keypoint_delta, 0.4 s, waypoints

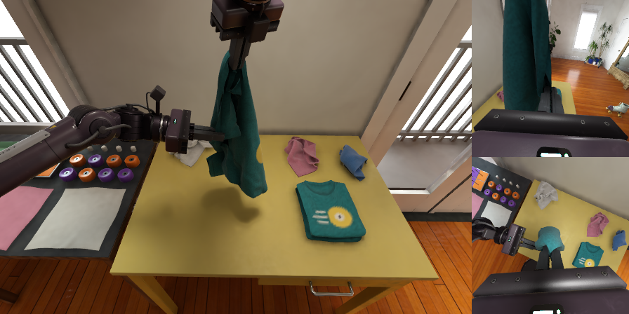R 2 190 462, -17 93 31, 88 0 48, 4. L -40 356 428, 98 21 7, 7 0 -100, 2. Base. Head 0 45. Camera 1532, 0 71 70, 100 0 0

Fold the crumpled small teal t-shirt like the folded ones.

R500488500507502501499502496 L501500500500499504500499495 B500500500
